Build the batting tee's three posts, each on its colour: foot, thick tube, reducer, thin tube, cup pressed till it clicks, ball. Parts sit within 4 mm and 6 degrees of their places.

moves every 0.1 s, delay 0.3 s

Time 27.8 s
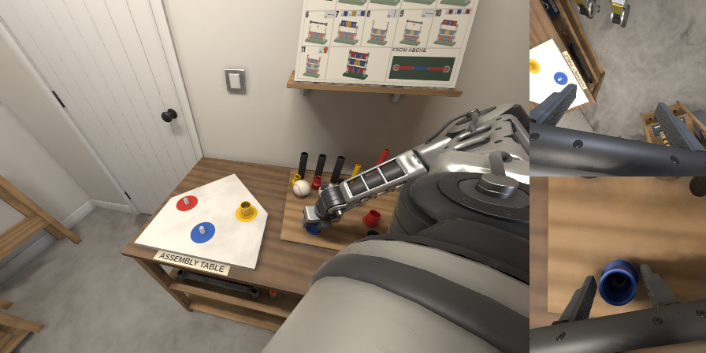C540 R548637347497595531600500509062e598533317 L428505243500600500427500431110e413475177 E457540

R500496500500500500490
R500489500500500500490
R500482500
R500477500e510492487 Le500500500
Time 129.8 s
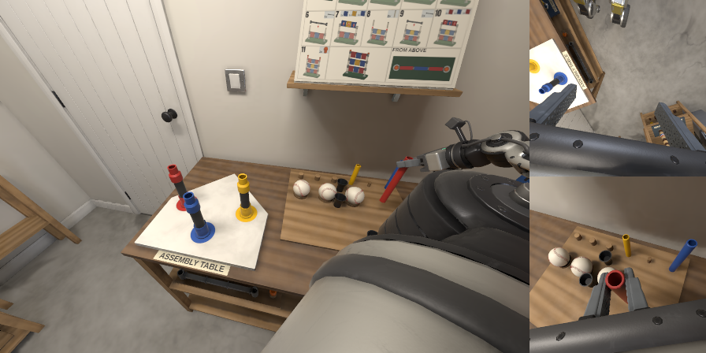C540 R609583368470567568592500540020e616531260 L428505243500600500427500431110e413475177 E457540

R445492499500496500500e498472514
R446491500500496500500e496468520
R446489500500496500500e492461526
R445489500500496501500e487458532
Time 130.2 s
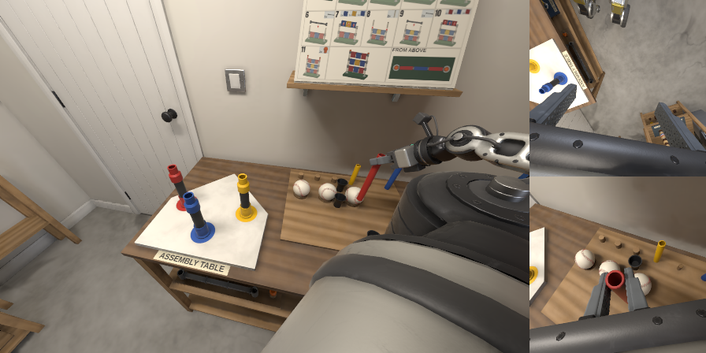C540 R589580367467567567590500544020e616522262 L428505243500600500427500431110e413475177 E457540

R444489500500496501500e489474530
R444489500499496501500e497500525
R447486502500497501500e502516523
R448484504501498501500
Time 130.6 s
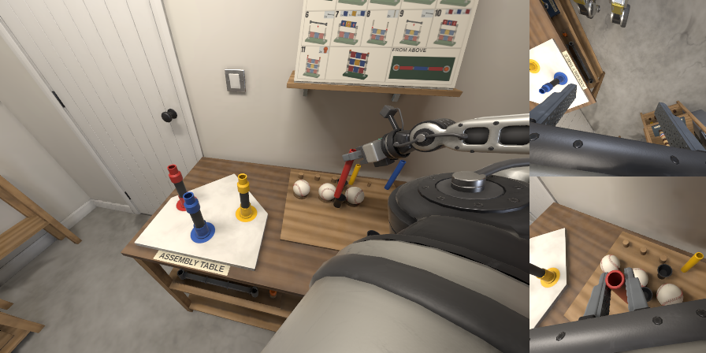C540 R562575367463567564586499550020e611504276 L428505243500600500427500431110e413475177 E457540

R448483505500497500500
R448481506500497500500
R450479507500497501500
R451476509500496501500
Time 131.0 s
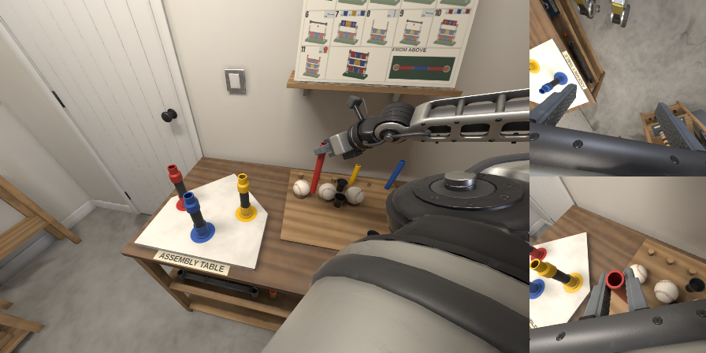C540 R539569368460567563584500554020e611512288 L428505243500600500427500431110e413475177 E457540

R452474510500496500500
R452475511500496500500
R451477510501497500500
R450480508501497500500
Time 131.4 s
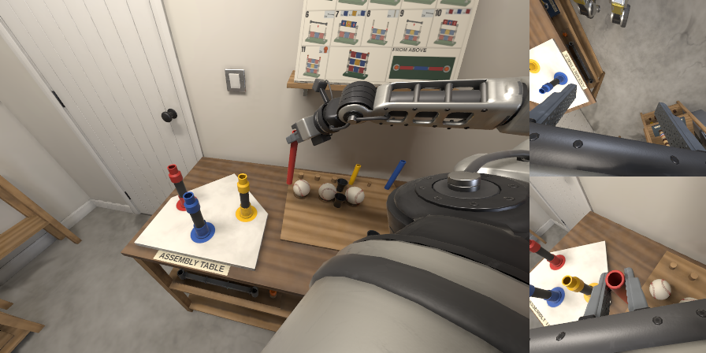C540 R521561371457567560581500558020e607517302 L428505243500600500427500431110e413475177 E457540

R448483506500497501500
R446487505500496501500
R445489503500496500500e444517533
R445491502501496500500e446510526
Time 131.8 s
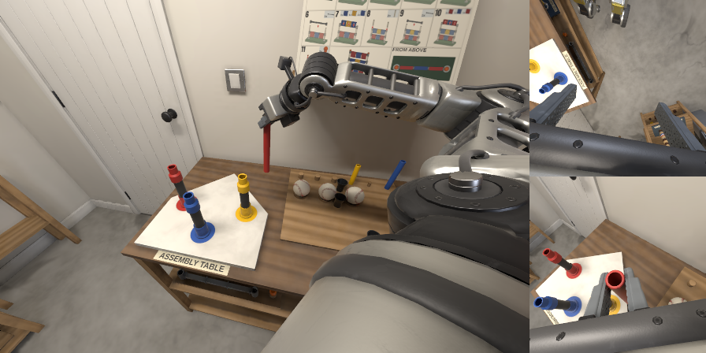C540 R500551375454567558578500562020e593529322 L428505243500600500427500431110e413475177 E457540

R445492501501496500500
R445495501500496500500
R444496500500497500500
R444497499500497501500
